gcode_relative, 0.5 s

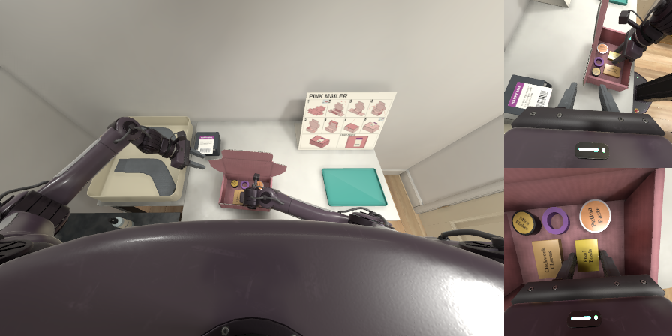R 374 -8 17, 26 -3 -96, -9 -100 0, 46. L 480 208 202, 6 -64 -77, -99 -12 1, 42. Base. Head 0 63. Camera 119 2 855, 45 0 -89, 0 -100 0

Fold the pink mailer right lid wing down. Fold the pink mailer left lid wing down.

T1 G91 G1 X-15.3 Y-33.7 Z104.6 A-0.4 B-4.5 C0.0 S46.1
T2 G91 G1 X-0.4 Y-0.3 Z0.3
